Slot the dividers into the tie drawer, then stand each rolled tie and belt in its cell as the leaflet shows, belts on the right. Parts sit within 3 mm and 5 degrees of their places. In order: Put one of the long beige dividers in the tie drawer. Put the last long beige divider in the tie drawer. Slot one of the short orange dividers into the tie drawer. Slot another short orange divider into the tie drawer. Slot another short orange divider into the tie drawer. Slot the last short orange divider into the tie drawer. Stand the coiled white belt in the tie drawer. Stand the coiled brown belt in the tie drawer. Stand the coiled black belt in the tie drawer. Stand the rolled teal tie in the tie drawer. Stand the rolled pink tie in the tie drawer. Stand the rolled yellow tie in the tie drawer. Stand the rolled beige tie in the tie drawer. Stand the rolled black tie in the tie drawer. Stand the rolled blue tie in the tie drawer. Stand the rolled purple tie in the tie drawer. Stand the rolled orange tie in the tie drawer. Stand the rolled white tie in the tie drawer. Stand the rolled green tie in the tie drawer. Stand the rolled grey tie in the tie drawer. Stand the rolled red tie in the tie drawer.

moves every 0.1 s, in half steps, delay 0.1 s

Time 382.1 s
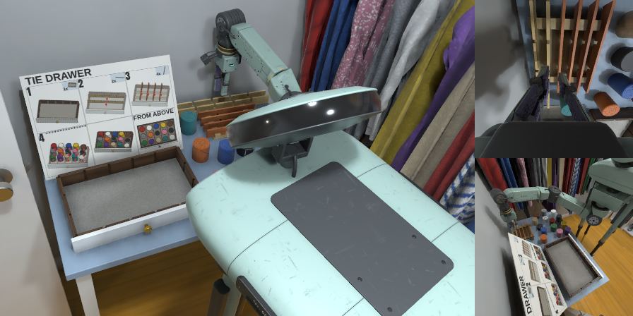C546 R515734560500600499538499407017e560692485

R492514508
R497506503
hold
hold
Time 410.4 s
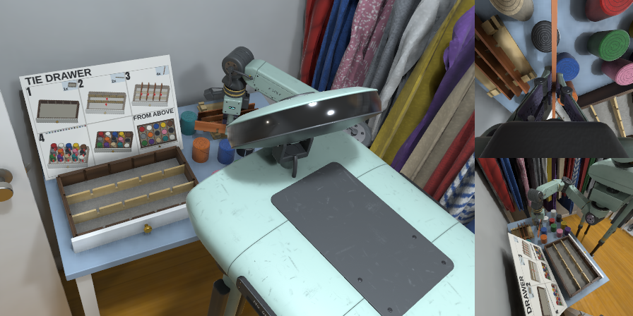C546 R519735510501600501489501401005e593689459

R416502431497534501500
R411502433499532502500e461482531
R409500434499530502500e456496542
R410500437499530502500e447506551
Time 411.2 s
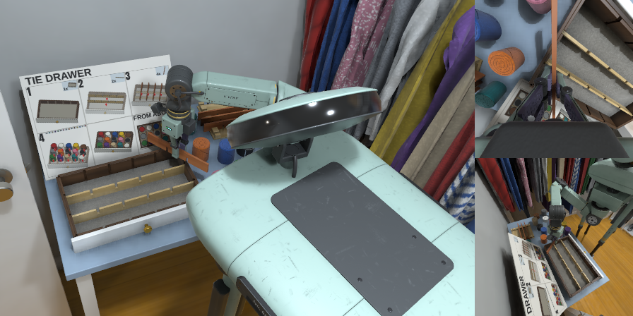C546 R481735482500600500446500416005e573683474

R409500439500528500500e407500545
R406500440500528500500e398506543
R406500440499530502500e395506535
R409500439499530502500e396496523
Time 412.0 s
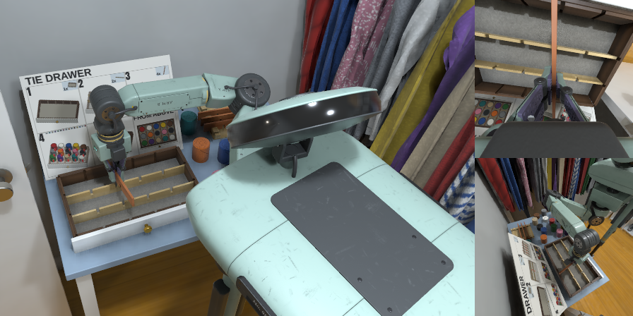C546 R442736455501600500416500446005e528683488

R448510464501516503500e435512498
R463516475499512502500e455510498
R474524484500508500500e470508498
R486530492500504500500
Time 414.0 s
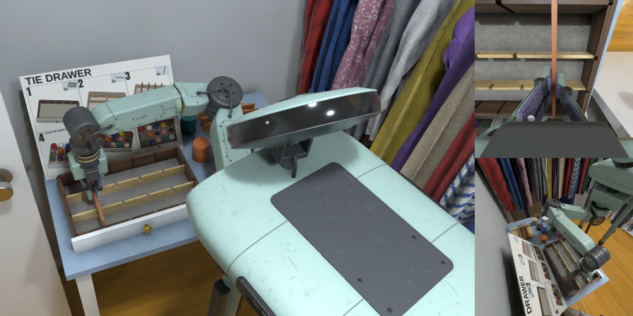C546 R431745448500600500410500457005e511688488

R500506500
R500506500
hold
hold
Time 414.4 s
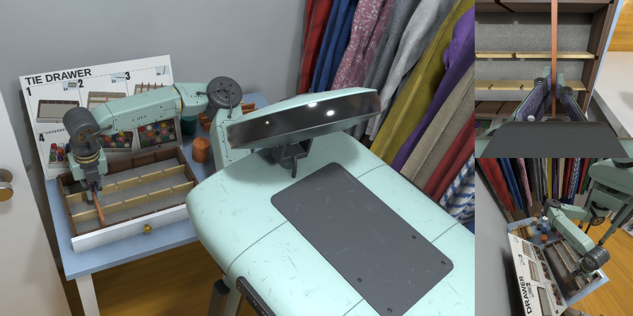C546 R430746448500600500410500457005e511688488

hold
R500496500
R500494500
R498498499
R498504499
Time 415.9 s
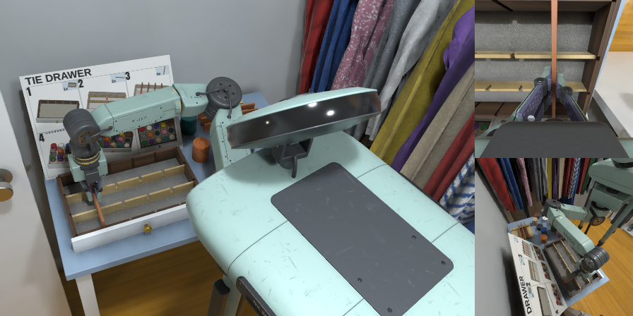C546 R430747448500600500410500457005e511689488

R499510502
R500510500
R500510500
R500510500
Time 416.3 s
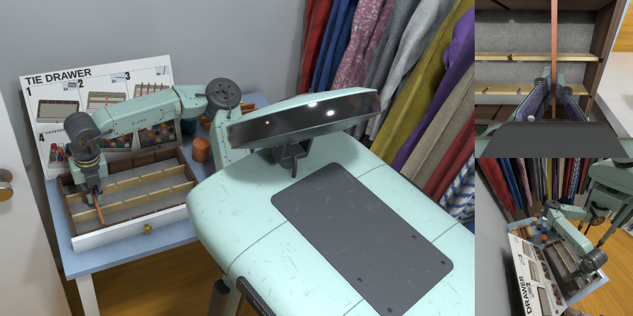C546 R430750448500600500410500457005e511690489

R500510500
R500512500
R500512500
R500510500
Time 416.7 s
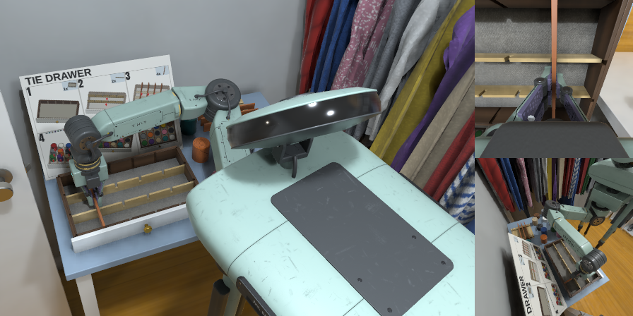C546 R430752448500600500410500457005e511691489

R500510500
R500510500
R500510500
R500508500
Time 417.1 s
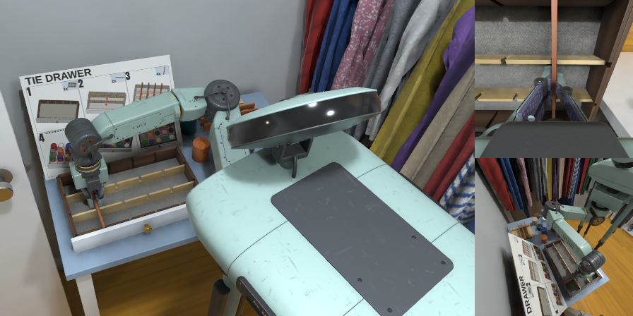C546 R430754448500600500410500457005e510692489

R500506500
hold
hold
R500502500500500500514
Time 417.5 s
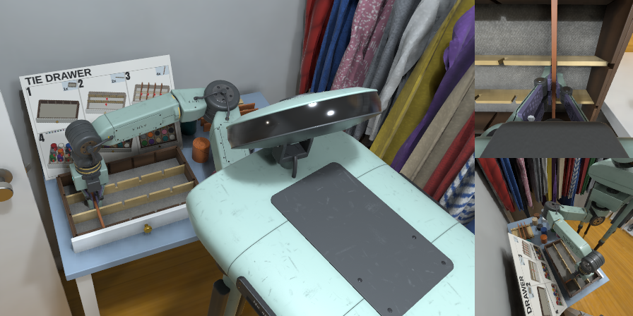C546 R430755448500600500410500457005e510692489

R500502500500500500511
hold
hold
hold
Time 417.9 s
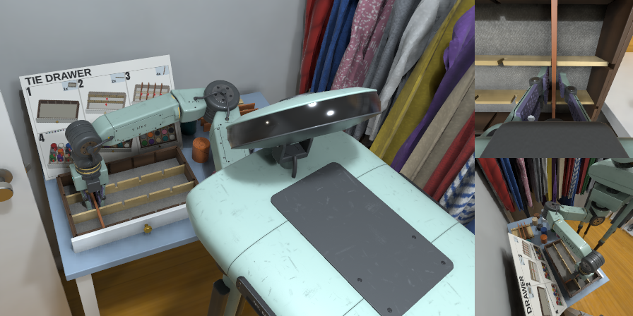C546 R430756448500600500410500457017e510692489

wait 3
R500484500
R500466500
R502438501
R508416508500498500500
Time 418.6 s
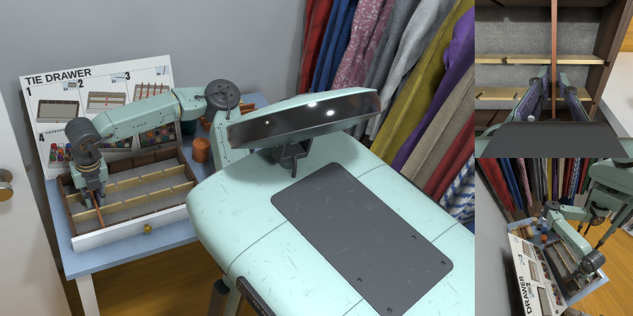C546 R430752448500600500410500457017e511691489

R530416526500488500500
R554434545500478500500e567496507
R574462560500472500500e584516512
R582486568498470499500e595528513
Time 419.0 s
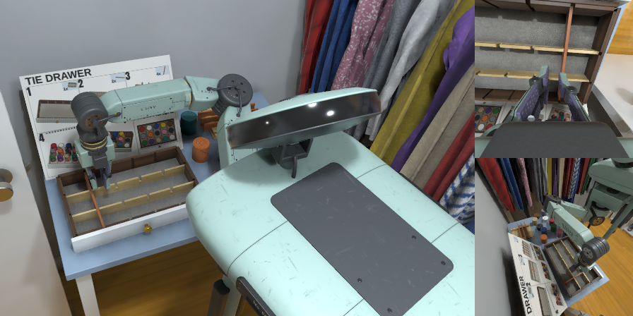C546 R437735453500600500414500449017e519685488

R586496572499468497500e599534508
R588500573501466498500e603518494
R588502573501466498500e605506484
R588500573501466498500e605494474
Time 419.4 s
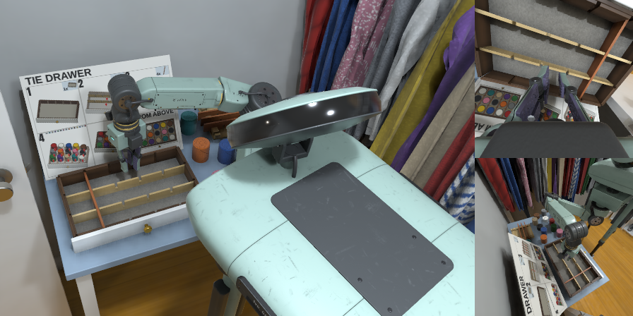C546 R454733468499600500428500431017e541691489

R587502570501466498500e599498469
R587502570501468498500e587510470
R586500572500468500500e581502463
R586500572500468500500e577498459
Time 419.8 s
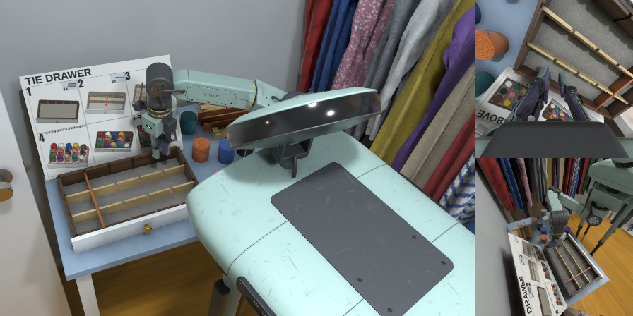C546 R473733483500600500447500415017e562692483

R587500570501466498500e569490456
R583500571501466498500e557500464
R586500574501466498500e551498463
R586500574501466498500e544496464
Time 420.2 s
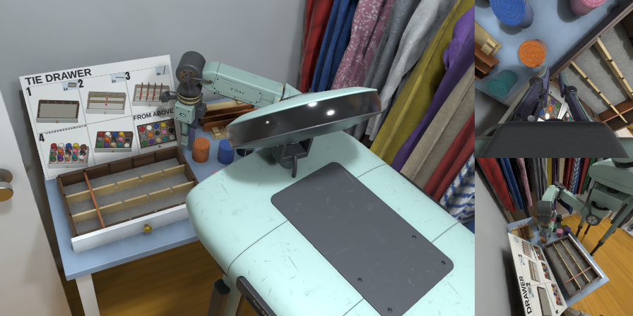C546 R492733499500600500470500405017e577691475

R582500572503466499500e535508474
R582500577503464499500e527500477
R579502580500464500500e517490481
R572500579500462500500e508498492
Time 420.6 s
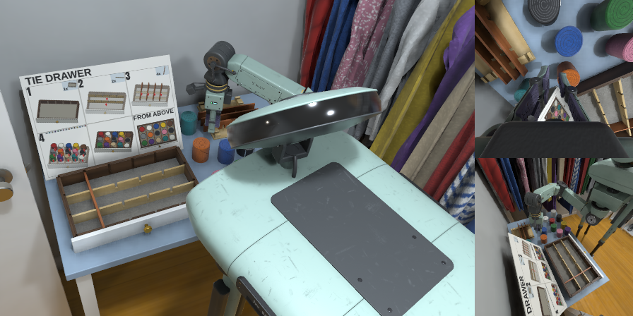C546 R510733515500600500495500400017e585692468

R558500582501462498500
R539500580503462499500
R511504570503466499500
R491508557503472499500
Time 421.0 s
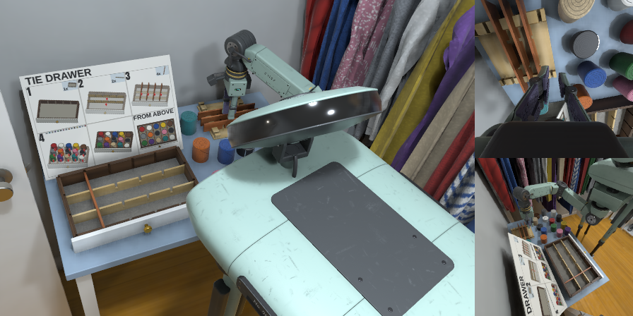C546 R523733532499600499523499403017e585693469

R482514536503484499500
R488520517503492499500
R495514507
R497504501500498500500
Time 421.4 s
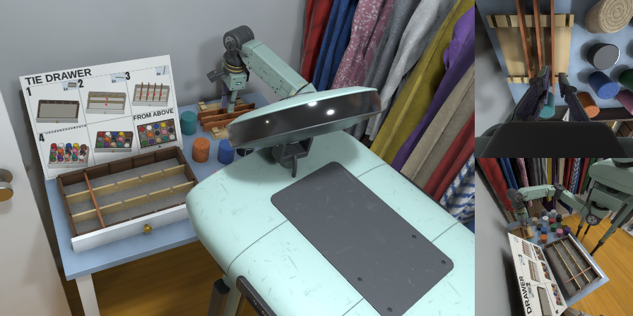C546 R522736541500600500536500407017e579695474

hold
R498500499
hold
hold
R506512502
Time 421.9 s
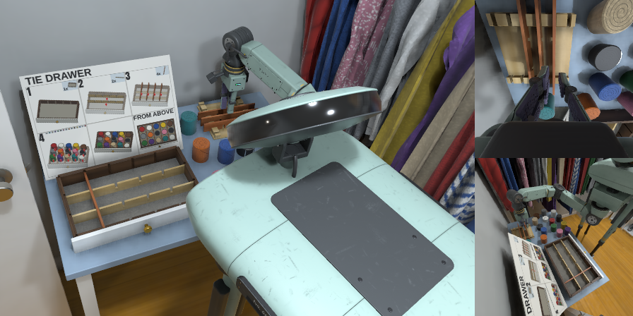C546 R521737541500600500537500407017e579695474

R515524506
R524542510
R528554512
R519558506
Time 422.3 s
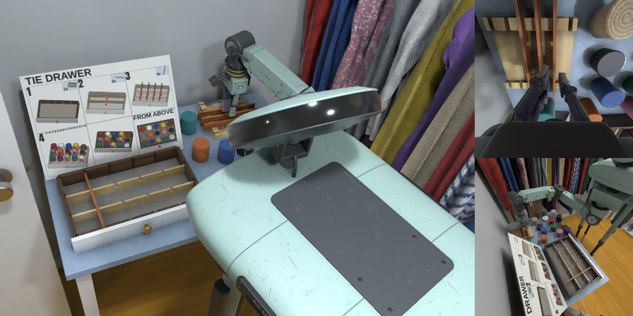C546 R524742542500600500537500407017e581698474

R509556504
R502544501
R500532500
R500518500
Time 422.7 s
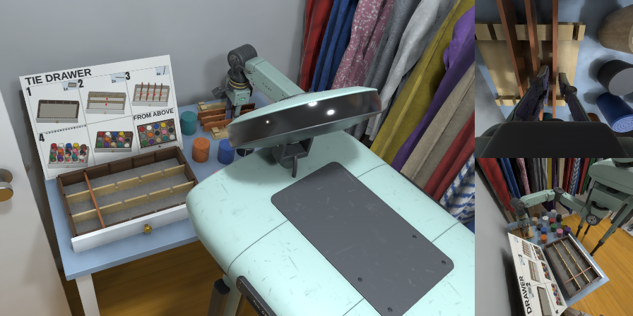C546 R527753543500600500537500407017e583704474

hold
hold
R500500500500500500483
hold
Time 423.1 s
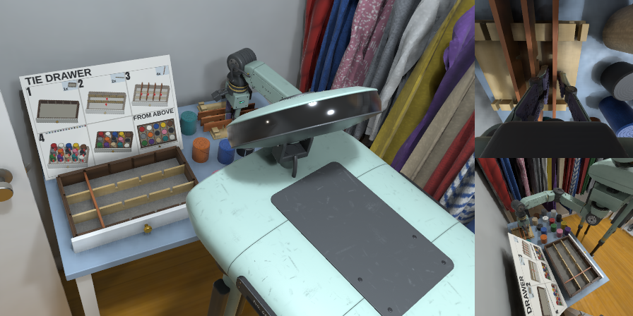C546 R527756543500600500537500407016e583705474

hold
hold
hold
hold
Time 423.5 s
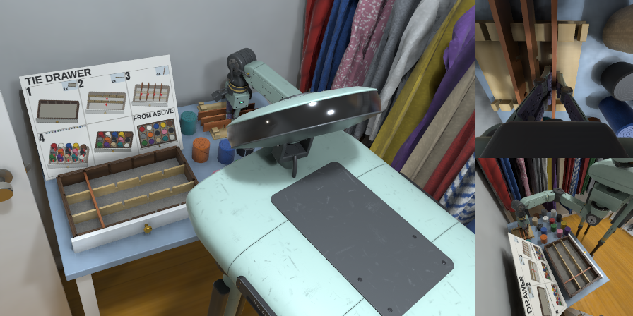C546 R527756543500600500537500407005e583705474

hold
hold
R500486500
R500468500
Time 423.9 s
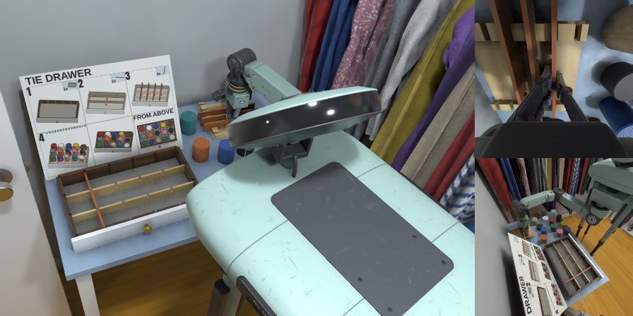C546 R527756543500600500537500407005e583705474

R501440498
R501420494500504500500
R500420470500514500500
R503438442500524500500
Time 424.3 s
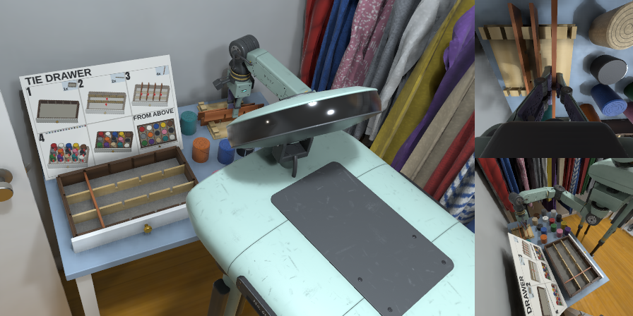C546 R527742542500600500534500406005e582699473

R505464424500532500500
R502488414498536499500
R490500413498538499500
R476502415497538501500
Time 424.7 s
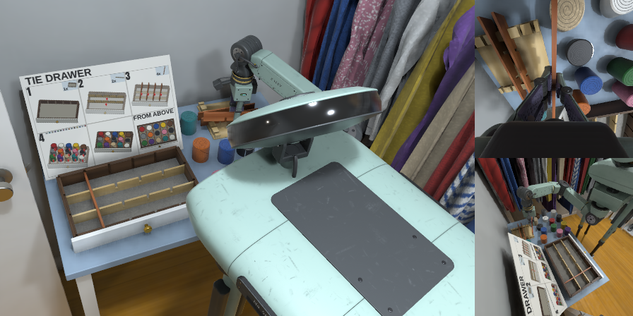C546 R527735526500600501511501401005e589693465

R460502417497538501500
R446500422497536501500
R432500425497536501500
R423502425499538502500
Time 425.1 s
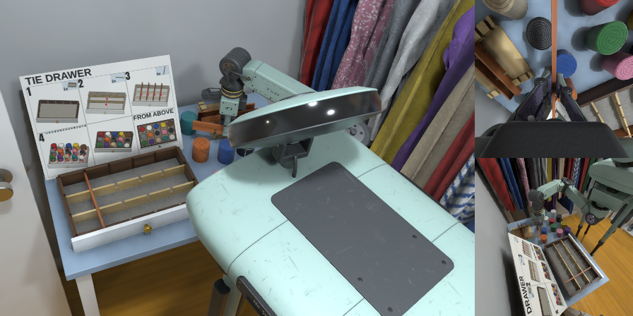C546 R518735508501600501484501401005e593689460

R418502428500536500500
R416500431499534502500e461484531
R412500436499534502500e455500544
R410500437499534502500e445506552
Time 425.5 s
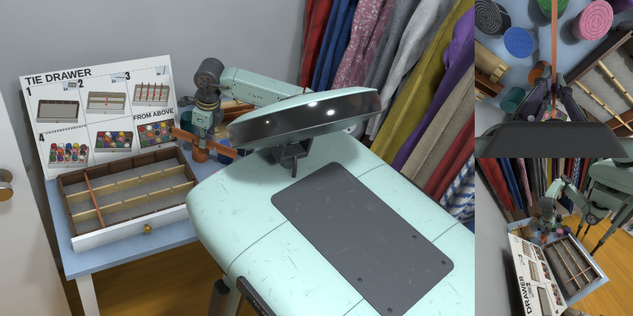C546 R498735491501600501455501411005e584683466

R410500437497532501500e436500553
R410500437499532502500e429504554
R410502437499534502500e421500551
R411502438499534502500e414502548
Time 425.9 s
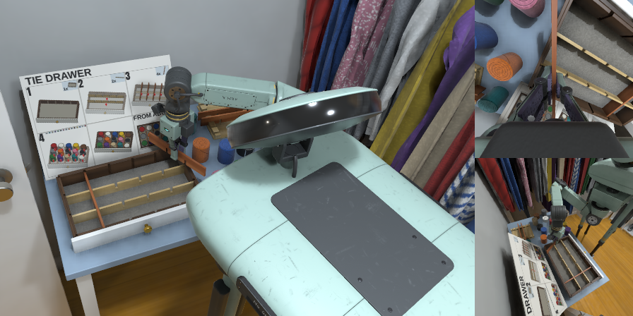C546 R481735480500600501437501422005e573683474

R413500439499532502500e408498541
R412500440499532502500e403504539
R412502440500532500500e396502534
R420504444500530500500e402504525
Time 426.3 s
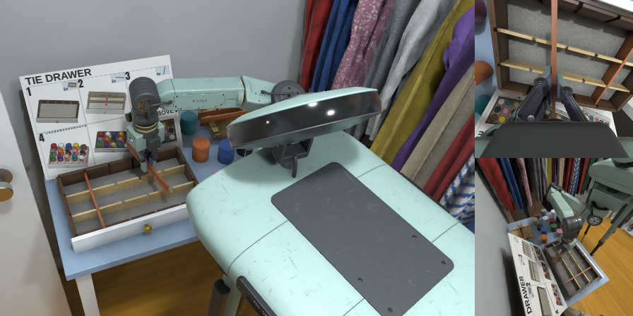C546 R462735466501600500420501439005e552683484

R432504451499526502500e415514520
R450510465499520502500e438512512
R465518476499514502500
R476524485499508502500
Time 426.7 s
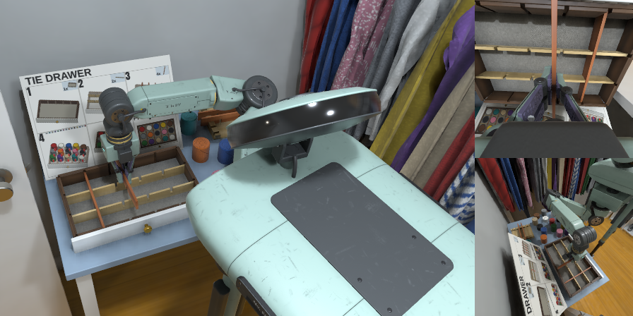C546 R448737457501600500411501454005e534684488

R487528490
R497528497500502500500
R500516500
R500504500
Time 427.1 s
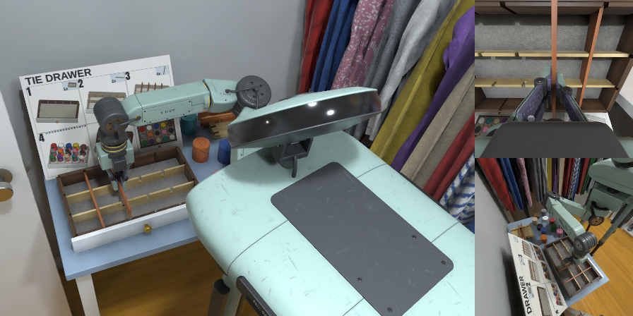C546 R446743455501600500410501457005e530685489

hold
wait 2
R500504500500498500500
R500508500
R500512500
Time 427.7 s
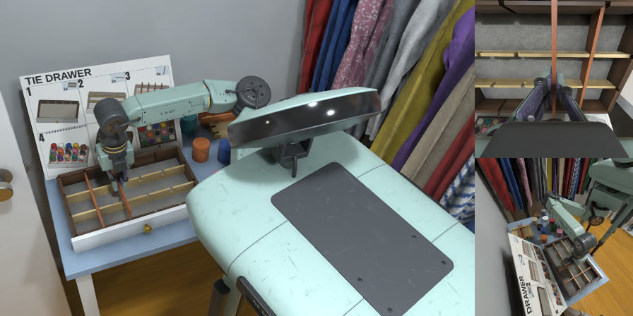C546 R446744455500600500410500456005e530686489

R500512500
R500508500
hold
hold
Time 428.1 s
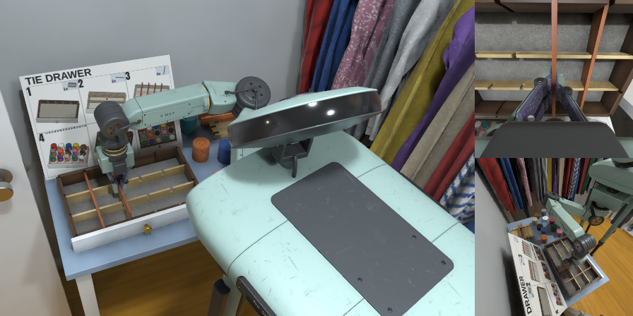C546 R446746455500600500410500456005e530687489

hold
R500502500
R500504500
R500508500
R500510500
R500510500
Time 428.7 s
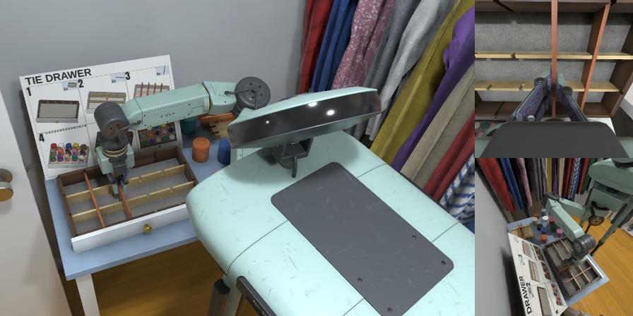C546 R446747455500600500410500456005e530687489

R500510500
R500512500
R500512500
R500512500
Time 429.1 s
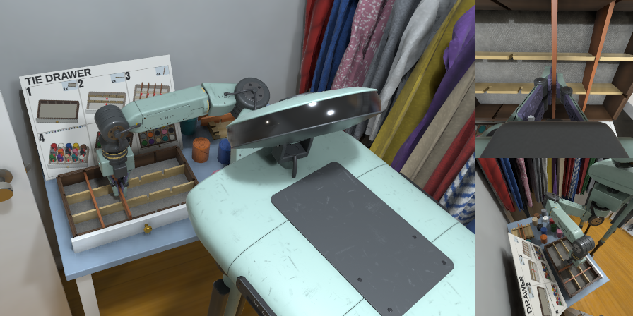C546 R446749455500600500410500456005e530688490

R500510500
R500510500
R500512500
R500512500
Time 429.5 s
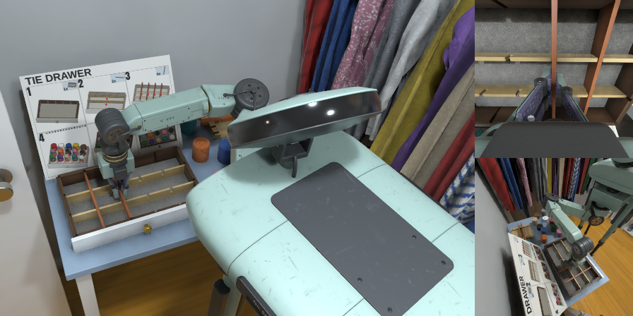C546 R446751455500600500410500456005e529689490

R500512500
R500510500
R500510500
R500510500
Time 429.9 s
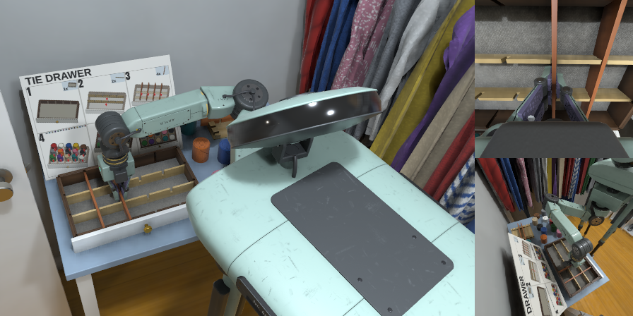C546 R446754455500600500410500456005e529690490

R500508500
R500506500
hold
hold
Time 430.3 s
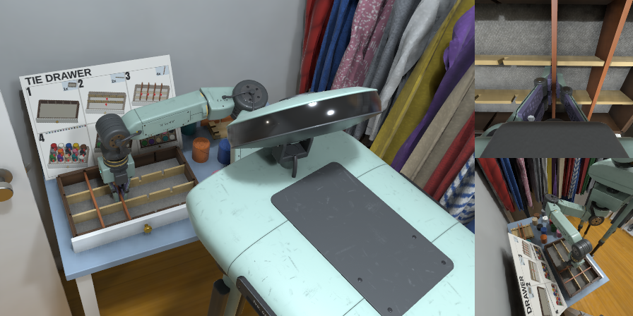C546 R446755455500600500410500456005e529691490

R500502500500500500514
R500502500500500500511
hold
hold
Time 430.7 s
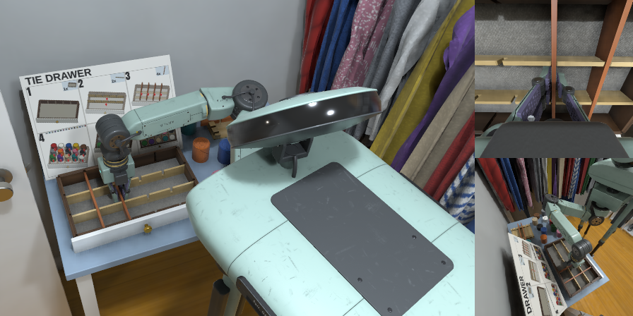C546 R446756455500600500410500456014e529691490

hold
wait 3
R500484500
R500466500
R502438501500498500500
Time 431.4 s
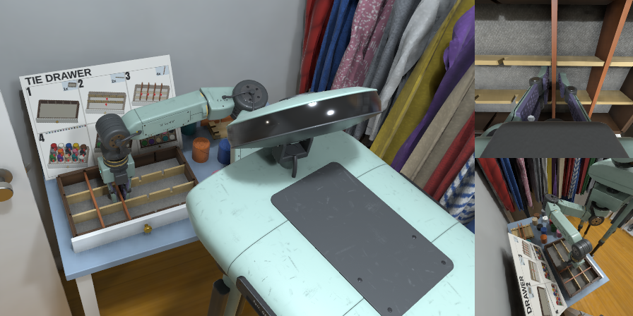C546 R446754455500600500410500456017e529690490

R508416508500496500500e513474490
R530416526500486500500
R554432547500476500500
R571460563500468500500
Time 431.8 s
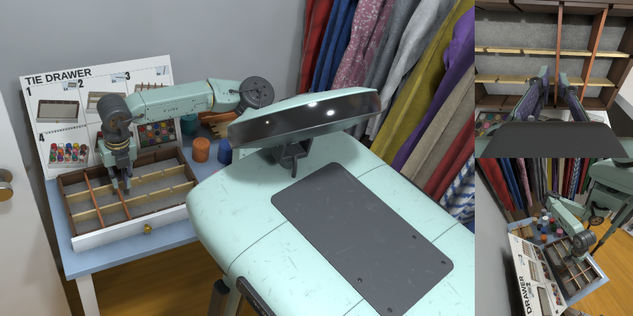C546 R449739458500600500412500452017e534686488

R580482572498464499500
R585496576499462497500e593528486
R585500576501462498500e592514474
R583502575501462498500e591502465
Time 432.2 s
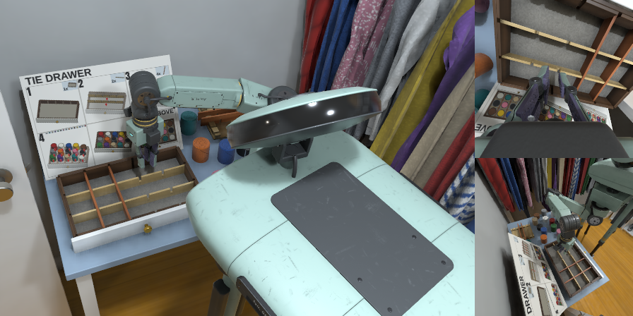C546 R465733473500600499427499431017e553691486

R585502576501462498500e584502462
R585500576501462498500e577498459
R585500576500462500500e568498458
R581500574500462500500e559494458
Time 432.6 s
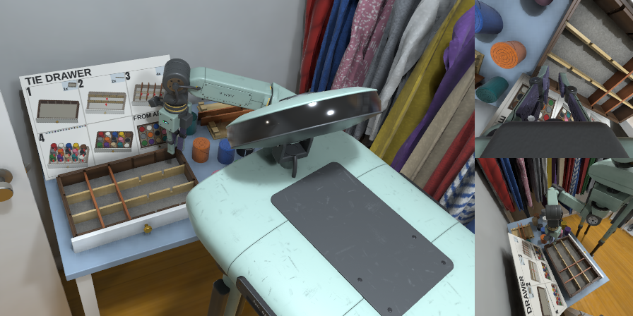C546 R484733489500600500450500414017e571691478

R580500576503462499500e549494462
R581500579503460499500e539502469
R581502579501460498500e532494470
R577500579501462498500e522496479
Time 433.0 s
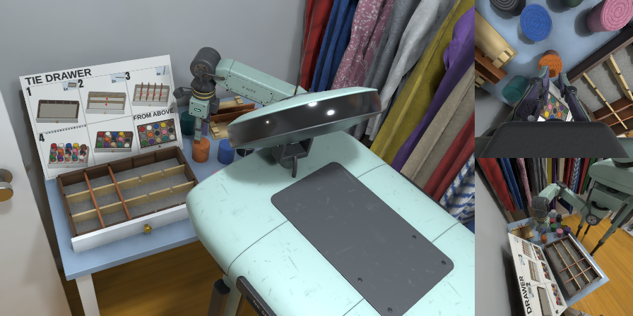C546 R501733505499600500476500403017e582691470

R572498581503462499500e515510491
R566500585502460501500e504514502
R557502586501460498500e491492505
R535502591501462498500e472488520
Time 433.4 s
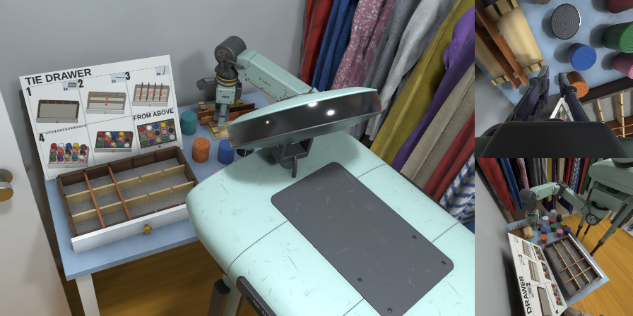C546 R517733523499600500505500400017e586693468

R513500597503464499500e455498537
R491504586503470499500
R478508567503478499500
R479514543503486499500
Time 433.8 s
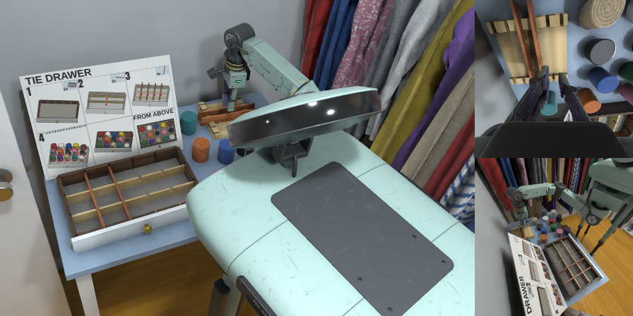C546 R521734542500600499530499405017e578692474

R487520520
R492514508502498501500
hold
hold
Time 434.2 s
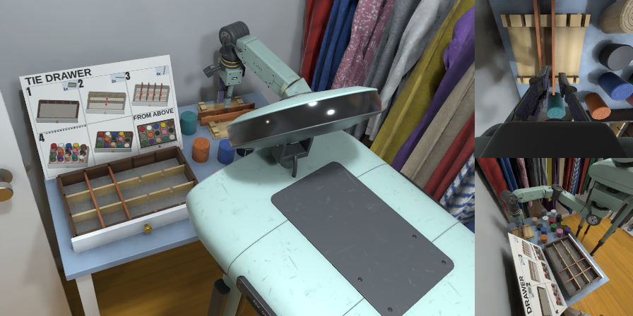C546 R519737548500600499536500407017e573694478

R500500500
hold
hold
hold
R507512503
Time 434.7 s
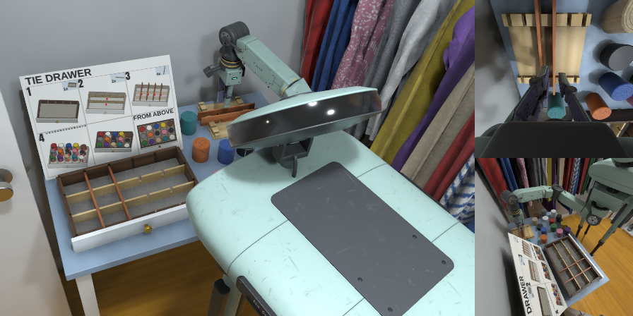C546 R519737548500600500536500407017e573694478

R515524506
R525542508
R528554510
R518558508
